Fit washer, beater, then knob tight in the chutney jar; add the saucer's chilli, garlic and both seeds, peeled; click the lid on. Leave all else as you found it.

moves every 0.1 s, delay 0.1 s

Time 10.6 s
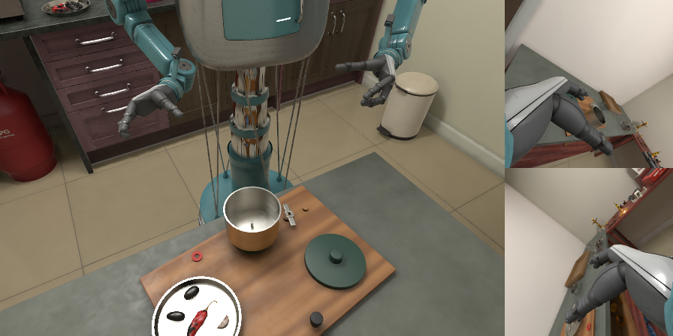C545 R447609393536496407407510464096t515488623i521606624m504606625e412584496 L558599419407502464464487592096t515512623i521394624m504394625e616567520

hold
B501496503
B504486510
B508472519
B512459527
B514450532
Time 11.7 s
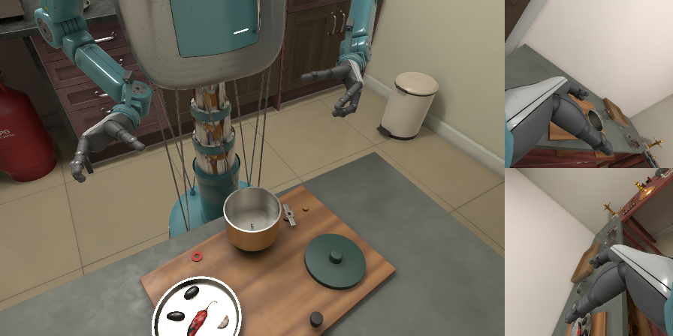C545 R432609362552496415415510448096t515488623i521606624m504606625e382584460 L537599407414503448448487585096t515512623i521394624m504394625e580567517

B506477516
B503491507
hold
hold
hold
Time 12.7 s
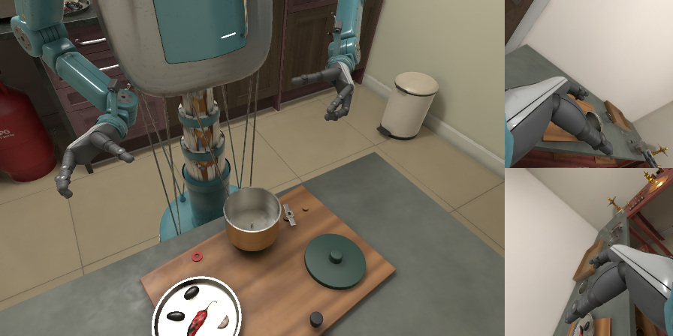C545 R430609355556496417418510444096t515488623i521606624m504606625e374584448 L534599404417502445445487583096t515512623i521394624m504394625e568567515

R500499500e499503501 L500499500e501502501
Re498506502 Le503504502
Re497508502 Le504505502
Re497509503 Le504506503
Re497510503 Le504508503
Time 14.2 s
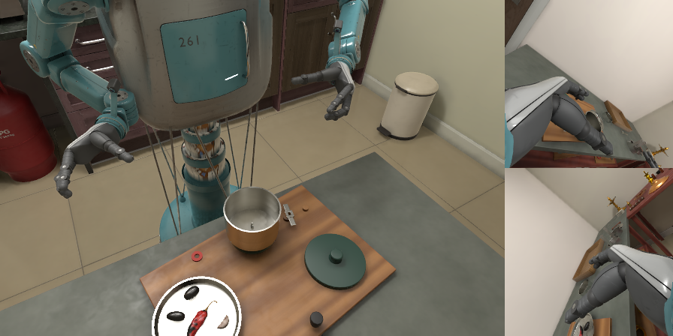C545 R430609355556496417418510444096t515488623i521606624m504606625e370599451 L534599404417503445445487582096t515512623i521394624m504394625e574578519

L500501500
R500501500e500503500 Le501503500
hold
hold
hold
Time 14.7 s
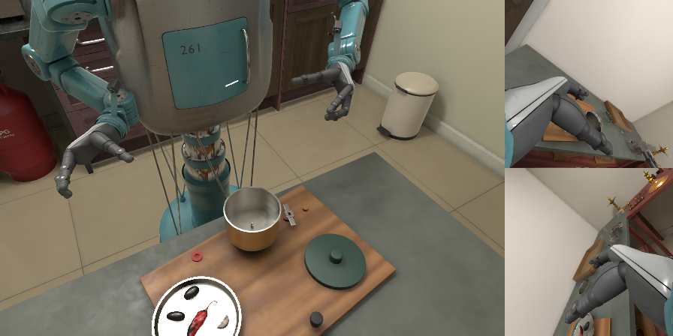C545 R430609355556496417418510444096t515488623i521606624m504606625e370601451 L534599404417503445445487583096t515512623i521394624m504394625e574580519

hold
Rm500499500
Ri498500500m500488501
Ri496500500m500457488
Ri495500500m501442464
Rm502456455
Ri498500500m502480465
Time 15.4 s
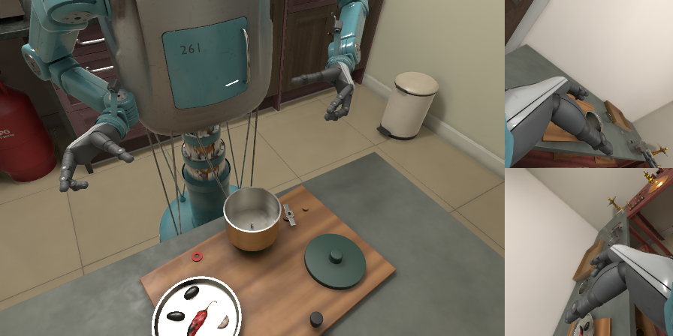C545 R430609355556496417418510444082t515488623i518606624m504564613e370601451 L534599404417502445445487583096t515512623i521394624m504394625e574579519

hold
Rm500498493
Rm500499495
R501500499
R505498498499498500500
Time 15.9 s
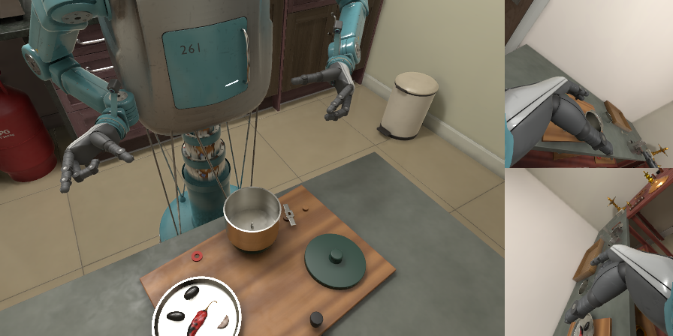C545 R430609355556496417418510444072t515488623i516605624m506544576e370601451 L534599404417502445445487583096t515512623i521394624m504394625e574579519

R512494497496494499500
R522489495493490499500e501507489
R531484495491486499500e503510486
R540479496489482500500e503513480 L500500500
R548476498487477501500e503515474
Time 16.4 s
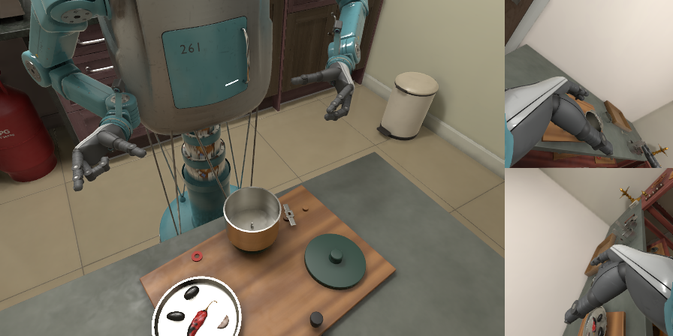C545 R440604354566488426426505433072t515488623i516605624m506543574e370605447 L533599404417502445445487583096t515512623i521394624m504394625e574579519

R554474502484474503500e504515469
R557474508482471505500e504515463
R559477514481469508500e505514459
R559483520481468512500e506512455
R556490524481468516500e507509451
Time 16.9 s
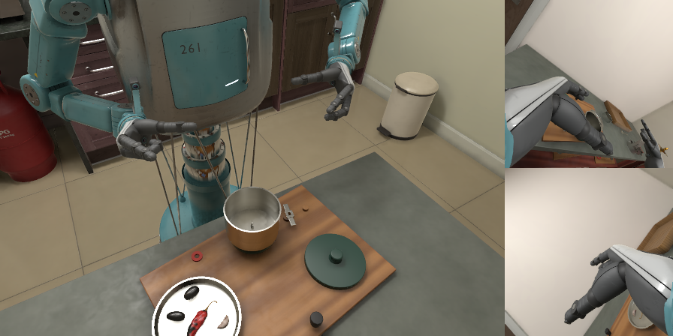C545 R470590358593478472467477408072t515488623i516605624m506543574e373613430 L533599404417502445445487583096t515512623i521394624m504394625e574580519

R551500526480470520500e507506450
R544510524481472524500e508502450
R535520520482474527500e508497450
R525529512483479530500e508493450
R516533503483483532500e508490452
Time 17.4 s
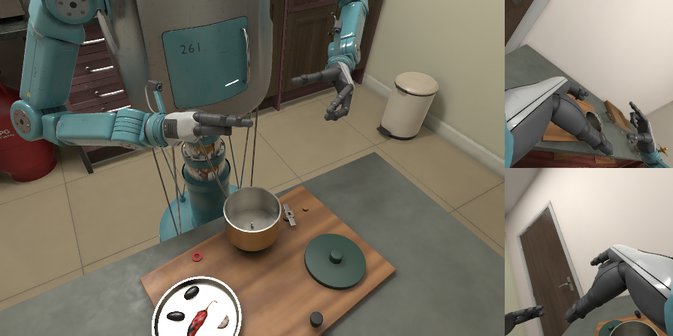C545 R496593372595517526531447421072t515488623i516605624m506543574e378616404 L533599404417502445445487583096t515512623i521394624m504394625e574579519

R506536492484488534500e508488455
R497535483485493534500e507485459
R489532476486497533500
R483527471487500532500
R478522468488503530500
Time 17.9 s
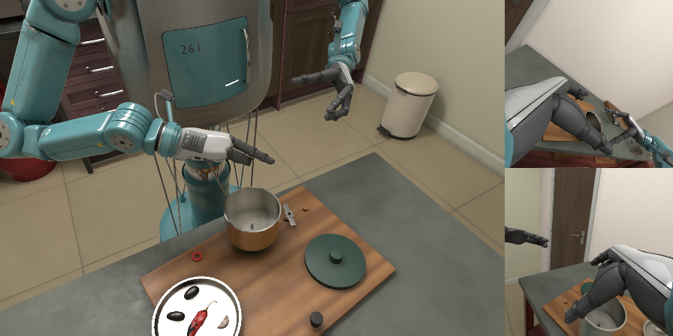C545 R497614367560574530574462445072t515488623i516605624m506543574e382609381 L533599404417502445445487583096t515512623i521394624m504394625e574579519

R475516467489506527500
R473510468491507525500
R473504469492508522500e503482479
R475501472492508518500e501484482
R478498477494507514500e501488487
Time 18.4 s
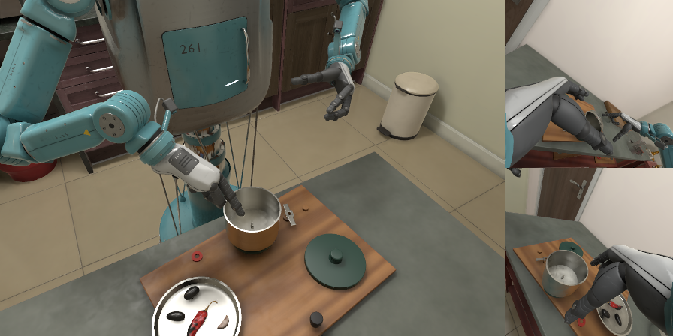C545 R482622349519598510581490441072t515488623i516605624m506543574e385601369 L533599404417502445445487583096t515512623i521394624m504394625e574579519

R483497482495506511500e502491491
R487497487496505508500
R492499492498503505500
R497500497
hold
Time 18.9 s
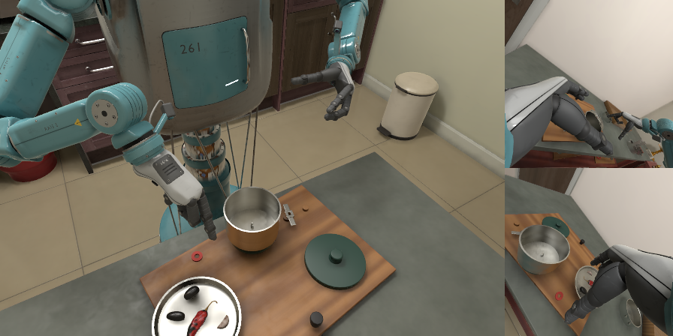C545 R472621340501600500575500434072t515488623i516606624m506543574e385596364 L533599404417502445445487583096t515512623i521394624m504394625e574579519

hold
hold
R500507500t500502500i500499500
R500516500t500507502i499493502
R500528500t500512501i500489501
R500536500t500515501i500485501
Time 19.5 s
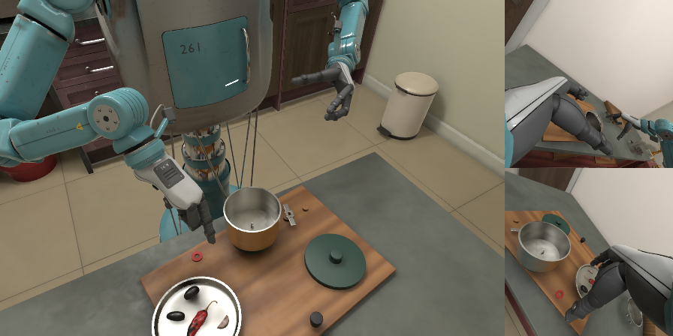C545 R472625340500600501575500434068t515490624i515603624m506543574e384597365 L533599404417502445445487583096t515512623i521394624m504394625e574579519

R500539500i500488500
R500537500t500510500i500489500
R500528500t500511500i500488500
R500518501t500512500i500488500
R500509501t500510500i500488500
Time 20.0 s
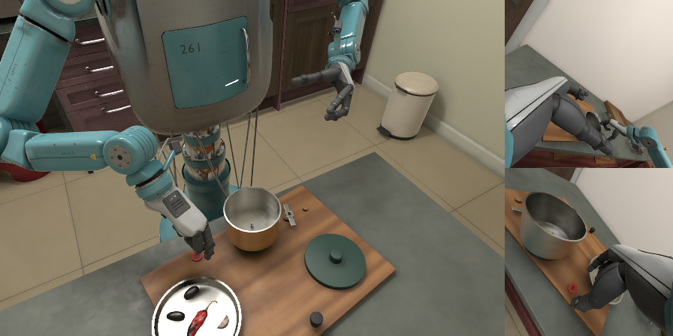C545 R472643340500600501575500434039t515509625i515583626m506543574e383602371 L533599404417503445445487583096t515512623i521394624m504394625e574579519

Rt500509500i500495500
Rt500508500i500495500
Rt500506498i500490498m500500499
Rt500500499i500497500m500501500
R500500499t500504499i500496499
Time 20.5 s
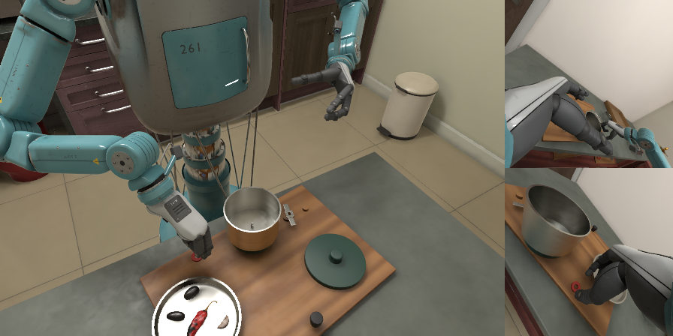C545 R472646340500600500575500434019t515523624i515570625m506543574e383603372 L533599404417502445445487583096t515512623i521394624m504394625e574579519

R500504499t501515497i502488497m500500498
R500509500t500498500i500501500m500500501
R500514501t500497501i499505501m500500501
R500515500
R500513500
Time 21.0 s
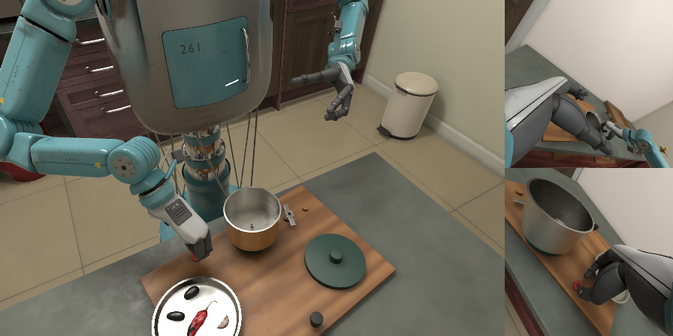C545 R472649340500600500575500434014t515526623i516566625m506544574e383604373 L533599404417502445445487583096t515512623i521394624m504394625e574579519

R500509500
R500505500
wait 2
Rt500505500i500497500
hold
Ri500496500
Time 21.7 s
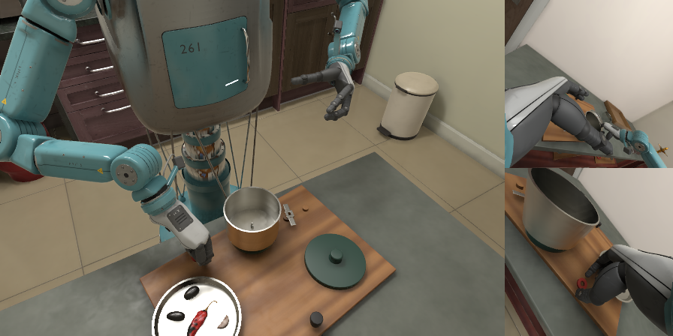C545 R472652340500600500575500434017t515524624i515568625m506544574e383605374 L533599405417502445445487583096t515512623i521394624m504394625e574579519

Rt500506500i500496500
R500504500i500496500
Rt500506500i500496500
Rt500507499i500496500
Rt500508499i500496500
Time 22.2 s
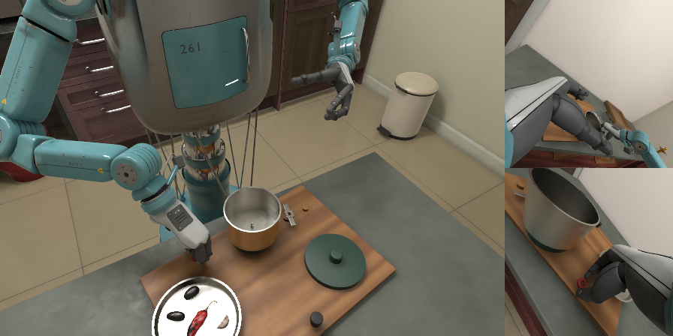C545 R472652340500600501575500434013t515525625i515563625m506544574e383605374 L533599405417502445445487583096t515512623i521394624m504394625e574579519

Rt500508499i500496500
Ri500495500
Rt500503499i500497500
Rt501507498i501496498m500500499
Rt501509498i501494498m500500497
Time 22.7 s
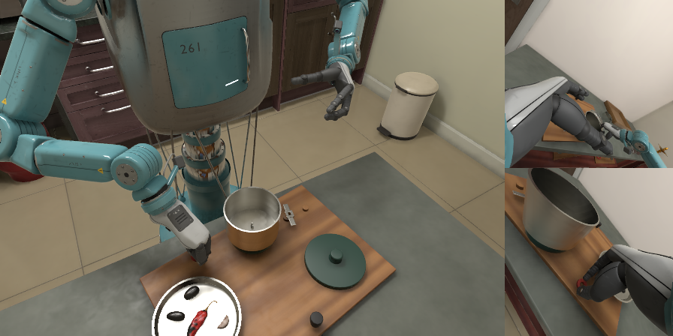C545 R473652340500600500575500434008t515529625i516559626m506544574e383605374 L533599405417502445445487583096t515512623i521394624m504394625e574579519

hold
Rm500500497
Rt501508498i501494498m500500497
Rt501509498i501493498m500500497
Rt501510498i501493498m500500497
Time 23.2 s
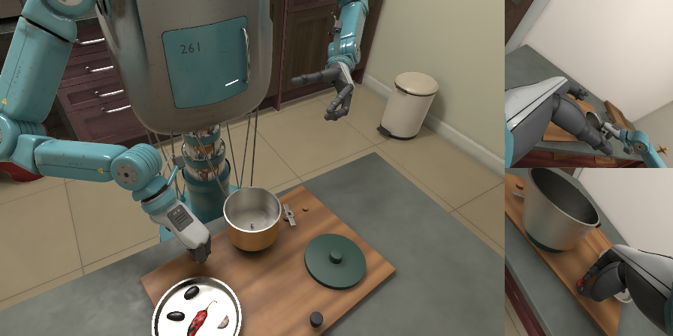C545 R473652340501600500575500434001t515533624i516555624m506544570e383605374 L533599405417502445445487583096t515512623i521394624m504394625e574579519

Rt501508498i501494498m500500497
R500500501t501509497i501493497m500500497
R501492502t501510497i501492497m500500497
R504477502t501510497i502491497m500500497
R505462502t501508497i501492497m500500497
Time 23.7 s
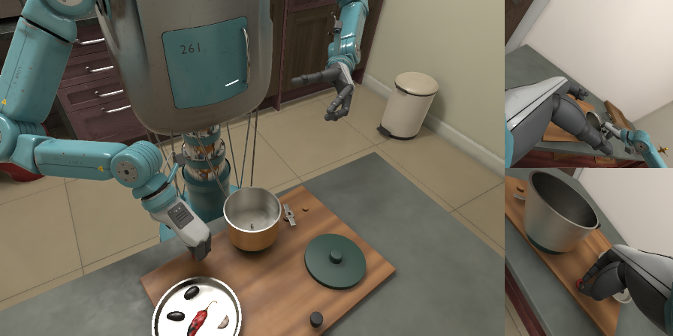C545 R473650340500600500575500434000t515535624i516555625m506544566e383605374 L533599404417502445445487583096t515512623i521394624m504394625e574579519

R509456504t501504499i501496499e509490483 L500500500
R513455506500499500500t500503499i500498499
R519461509500498500500m500500501
R525470512500498500500
R531482516500497501500
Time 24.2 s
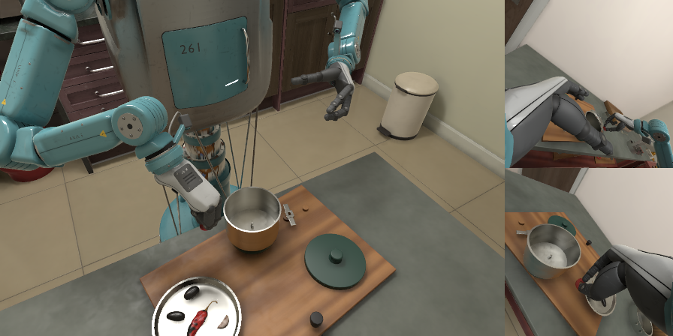C545 R480628344501600500576500435000t515535623i516555625m507544564e390601366 L533599404417502445445487583096t515512623i521394624m504394625e574579519

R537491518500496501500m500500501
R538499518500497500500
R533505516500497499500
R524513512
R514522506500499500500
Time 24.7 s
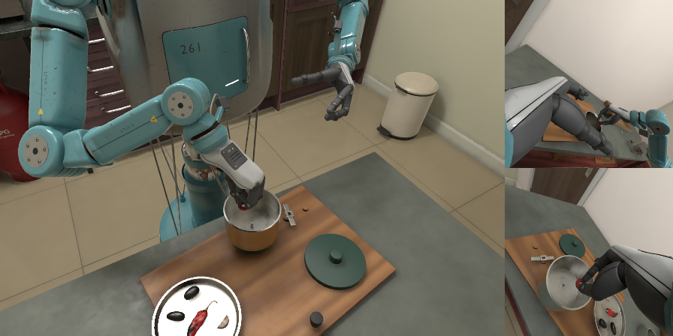C545 R498626352500600500580500440000t515535623i516555625m507544565e410605364 L534599404417502445445487583096t515512623i521394624m504394625e574579519

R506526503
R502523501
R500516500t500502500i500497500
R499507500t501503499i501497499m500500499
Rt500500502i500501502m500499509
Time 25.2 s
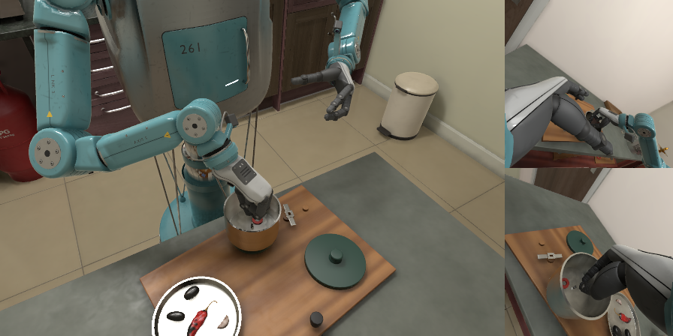C545 R501637354500600500580500440000t515538623i517552624m507544565e411608368 L533599404417502445445487583096t515512623i521394624m504394625e574579519

Rt500500502i500500502
R500500500t500501501i500499501
R501503502501498499500t500493500i499509499
R503507505504494497500t500489500i498514500
R505511507507492496500
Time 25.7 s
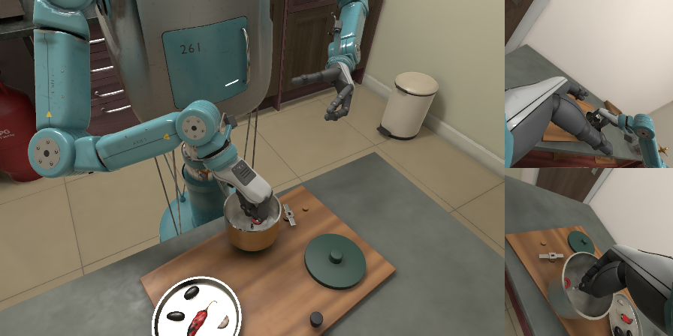C545 R501637354501600501581500442000t515536624i516556625m507543574e411609368 L533599404417502445445487583096t515512623i521394624m504394625e574579519

R505513508508491495500i499507500
R504514507506492495500
R503514505503495497500
R502513503
R501511502
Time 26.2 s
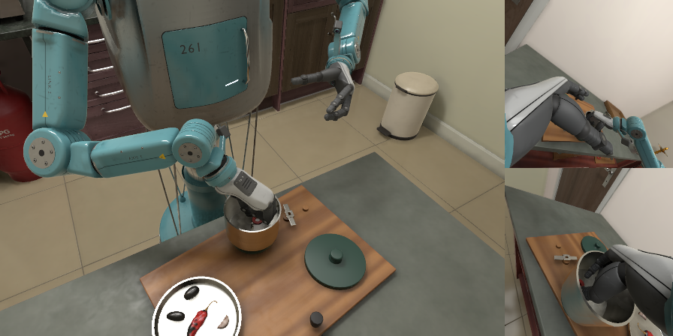C545 R504644358507599512588499453012t515528624i515566625m507544574e407609370 L533599404417503445445487583096t515512623i521394624m504394625e574579519

R500508501
hold
hold
Rt500505500i500495500
hold
Ri500495500
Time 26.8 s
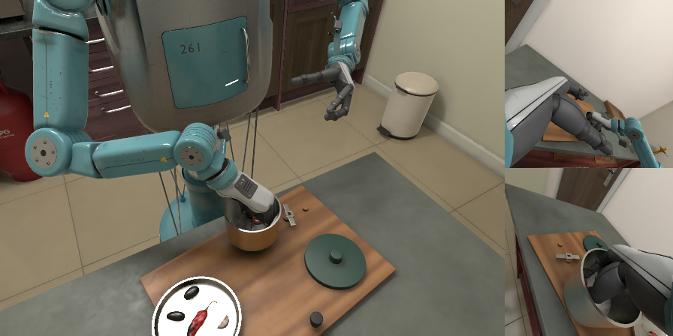C545 R504646358507599512588499453012t515528624i515565625m507544574e407610370 L533599404417502445445487583096t515512623i521394624m504394625e574579519

Rt500506500i500495500
Rt501507500i501495500
Rt500503499i500499500
Rt501507497i501495498
Rt501508497i501494497m500500497
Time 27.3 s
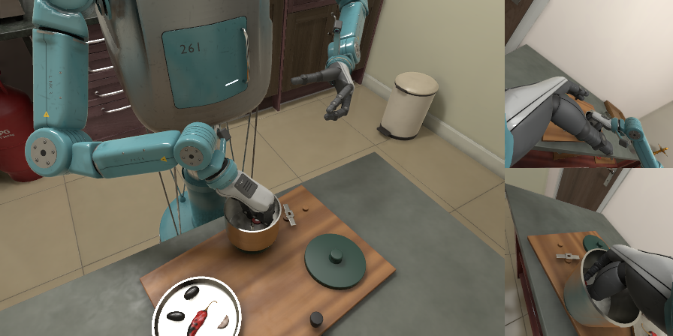C545 R504646358507599512588499453007t515530625i516560626m507544574e408610370 L533599404417502445445487583096t515512623i521394624m504394625e574579519

Rt501509498i501493498
Rm500500497
Rt500507499i501495499m500500497
Rt500506498i501495498m500500497
Rt500507498i501493498m500500497
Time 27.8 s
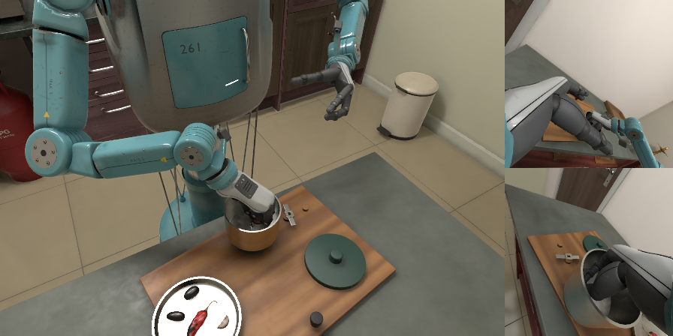C545 R504646358507599512588499453000t516535624i516556625m507544570e407610371 L533599404417502445445487583096t515512623i521394624m504394625e574579519

R499502500t500508497i501492497m500500497
R499497500t500508498i501493498m500500497
R499493500t500507498m500500497
R500488500t501505499i501496499m500500497
R500488499t501501500i500499500m500501498
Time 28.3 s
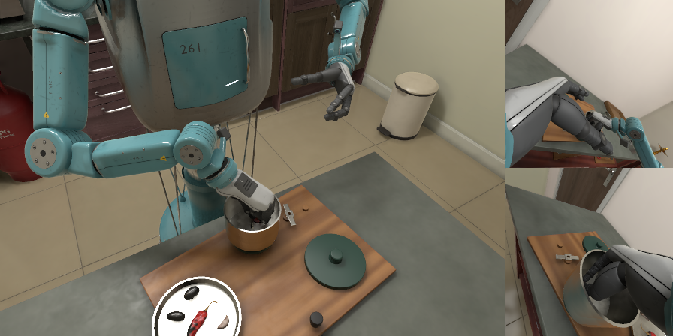C545 R504645358507599512588499453000t515536623i516555625m507544566e407610370 L533599404417502445445487583096t515512623i521394624m504394625e574579519

R499489498t501500500m500500501
R498491495m500500502
R496495491m500500503
R494499489
R494501489
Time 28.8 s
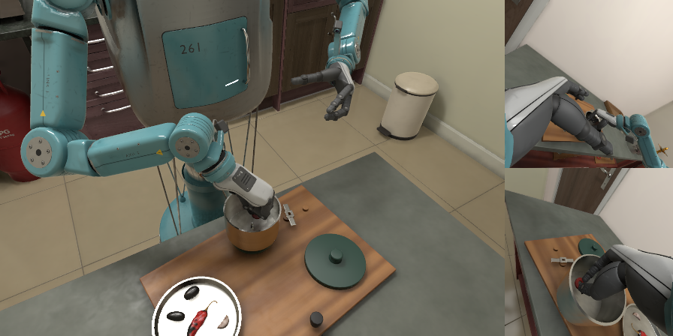C545 R503640356507599512588499453000t516536624i516555625m507544566e407608368 L533599404417502445445487583096t515512623i521394624m504394625e574579519

R496504492
R498507496m500499501
R499506499
R500503500t500502500i500499500
hold
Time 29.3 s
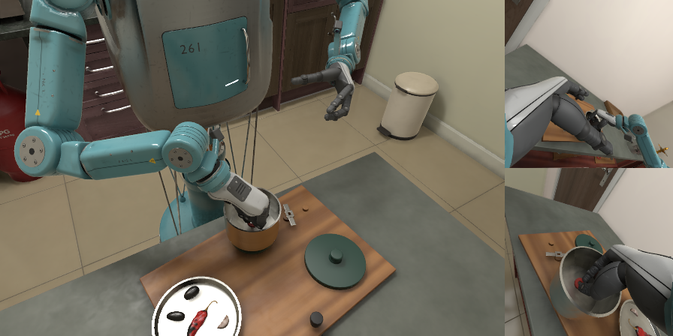C545 R501642353507599512588499453000t516536624i516555625m507544568e405608368 L533599404417502445445487583096t515512623i521394624m504394625e574579519

hold
hold
R500503500t500503499i501497499
R500506500m500501499
R499508500m500501498
R499508500
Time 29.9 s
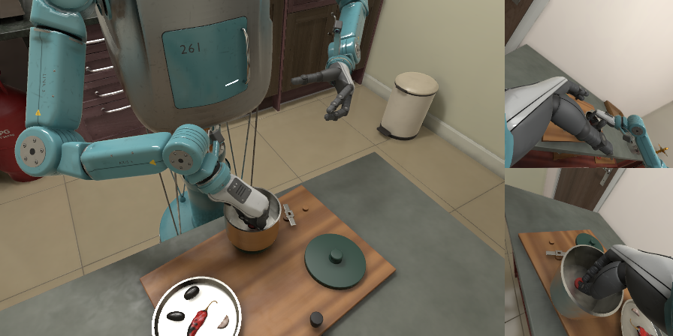C545 R501643353507599512588499453000t515536624i517555625m507544568e405608368 L533599404417502445445487583096t515512623i521394624m504394625e574579519

Rt500500499i499501500m500500501
R500502501t500494501i499508501m499499505
Rt500491501i499512501m499501505
Rt500491501i499510500
Ri499506500m500500502
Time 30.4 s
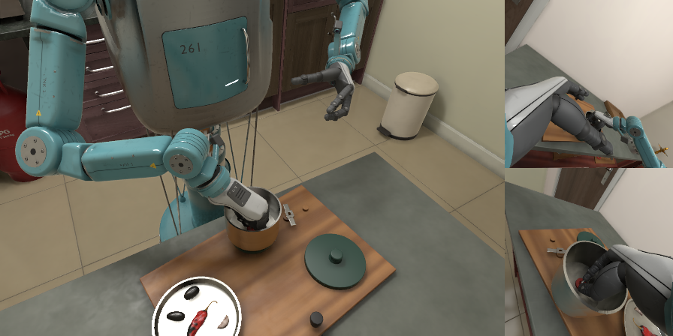C545 R501645353507599512588499453004t515533624i516560625m506544571e405608369 L533599404417502445445487583096t515512623i521394624m504394625e574579519

Rm500500502
hold
Rm500499501
Rm500499501
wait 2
R500491500t500498500i500502500
R500480500e501492491
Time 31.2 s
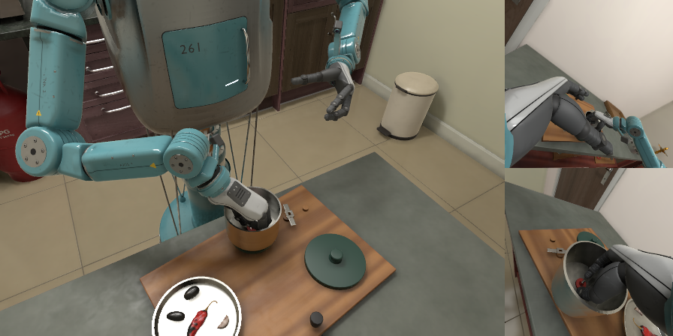C545 R501645353507599512588499453012t515527624i515566625m506544574e405608369 L533599404417502445445487583096t515512623i521394624m504394625e574579519

R500470499
R500464500500499500500
R502467501500498500500
R505474503498496501500
R510482506496491501500
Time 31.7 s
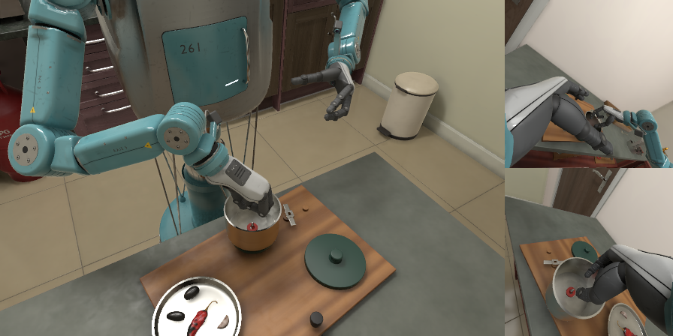C545 R501630353507599511589499454015t515526624i515567625m506544574e406604363 L533599404417502445445487583096t515512623i521394624m504394625e574579519

R514488509494487501500
R516493510493485501500
R517497511492483501500
R517499512492483501500
R517500512492484501500
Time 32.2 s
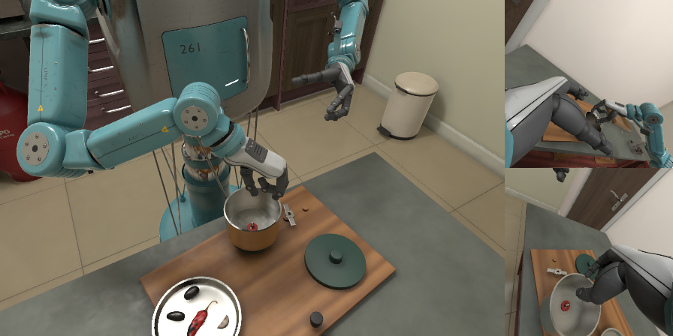C545 R508624357503600501597497477015t515526624i515567625m506544574e415600360 L533599404417502445445487583096t515512623i521394624m504394625e574579519

R517500511492484501500
R517501511492484501500
R516502511492484500500
R516504511493484500500
R513509509494487501500
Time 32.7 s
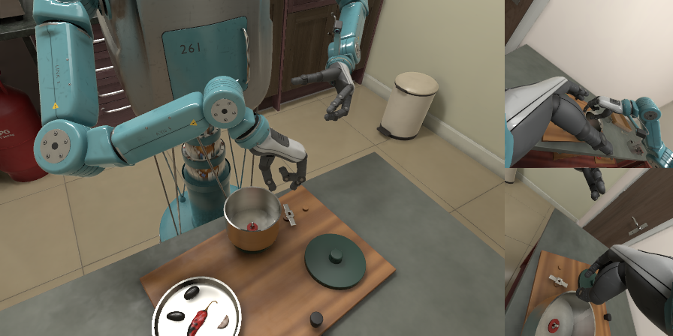C545 R517624363503599487600498508015t515526624i515567625m506544574e424598358 L533599404417502445445487583096t515512623i521394624m504394625e574579519

R510512507495491501500
R506517504497494500500
R502522502
R500527500500499500500
R500530500
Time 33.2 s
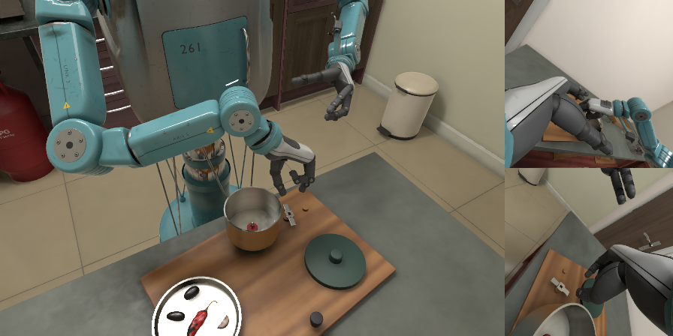C545 R522632366505598480597500523015t515526624i515567625m506544574e427599360 L533599404417502445445487583096t515512623i521394624m504394625e574579519

R500526500
R500520500
R500512500
hold
hold
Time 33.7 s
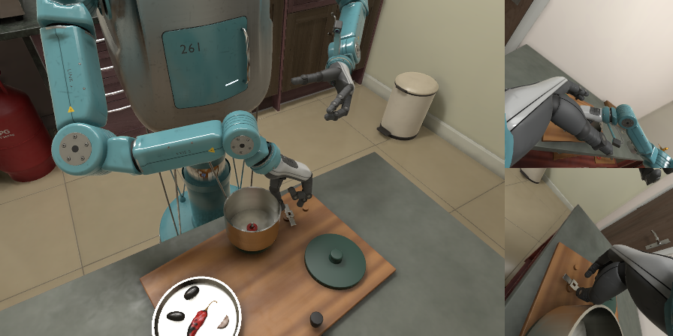C545 R522644366505598480597500524015t515526624i515567625m506544574e426603363 L533599404417502445445487583096t515512623i521394624m504394625e574579519

hold
hold
hold
hold
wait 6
Rt499500501
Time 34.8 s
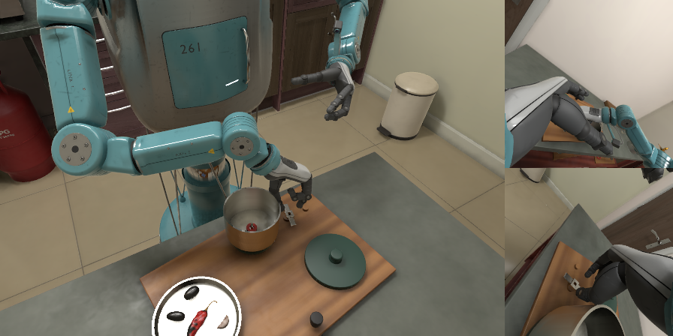C545 R522644366505598480597500524015t515526624i515567625m506544574e426603363 L533599404417502445445487583096t515512623i521394624m504394625e574579519

hold
hold
R500504500
R500509501t501500499
R500514501
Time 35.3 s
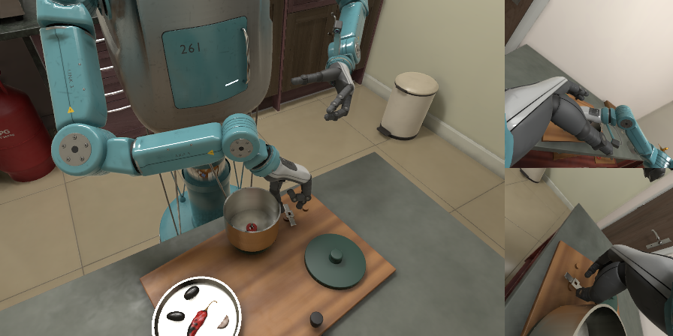C545 R522646366505598480597500524015t514526625i515567625m506544574e426603363 L533599404417502445445487583096t515512623i521394624m504394625e574579519

R500515501
R500512500
R500509500
hold
hold
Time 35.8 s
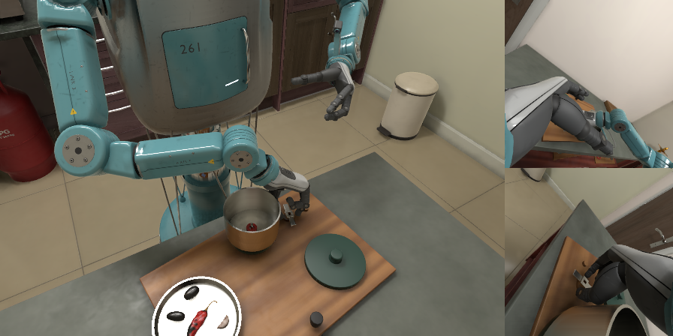C545 R522652366505598480597500524015t515526624i515567625m506544574e425605365 L533599404417502445445487583096t515512623i521394624m504394625e574579519

hold
R500500500t500504500i500496500
hold
Rt500504500i500496500
Rt500499500i500495500
Ri500495500
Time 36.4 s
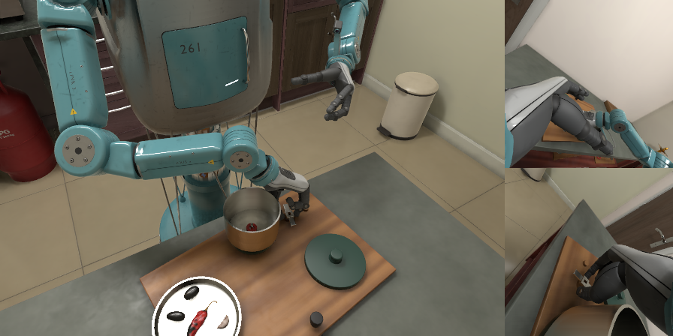C545 R522652366505598480597500524011t515528624i516563625m506544574e425605365 L533599404417502445445487583096t515512623i521394624m504394625e574579519

Ri500495500
Ri501495500
Ri501495500
Rt500501500i500498500
Rt500507499i500494498m500500499
Rt501512498i502490496m500500497
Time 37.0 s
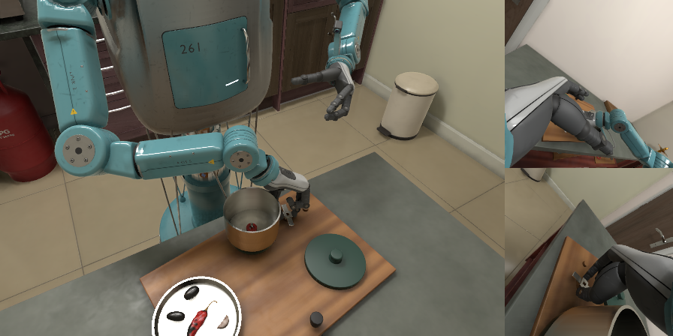C545 R522652366505598480597500524009t515526624i516557626m506544574e425605365 L533599404417502445445487583096t515512623i521394624m504394625e574579519

Rt501514497i502488495
Ri502488495m500500497
Rt501514496i502486495m500500497
Rm500500497
Rm500500497
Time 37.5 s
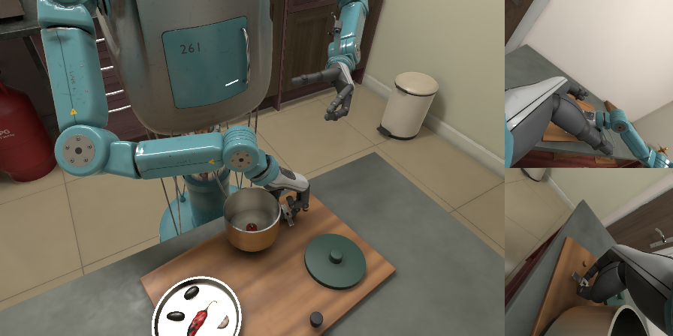C545 R522652366505598480597500524006t515529624i516556625m506544570e425605365 L533599404417502445445487583096t515512623i521394624m504394625e574579519

hold
R500496500i502487495m500500497
R500488500
R501475500
R500462500m500500497
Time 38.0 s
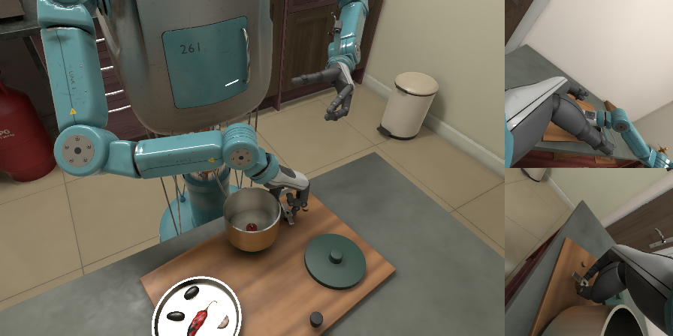C545 R522650366505598480597500524006t515529624i516556625m506544566e425604365 L533599404417502445445487583096t515512623i521394624m504394625e574579519

R499455499
R498453499
R490460494500499500500
R478474487500498500500
R468488481500497500500
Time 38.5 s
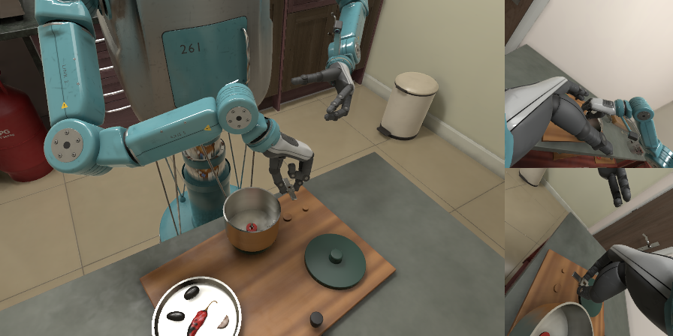C545 R520627365505598480597500524006t515529624i516556625m506544563e426597358 L534599404417502445445487583096t515512623i521394624m504394625e574579519

R463496478500496500500
R465503480
R473510484500498500500
R483519489500498501500
R492527495
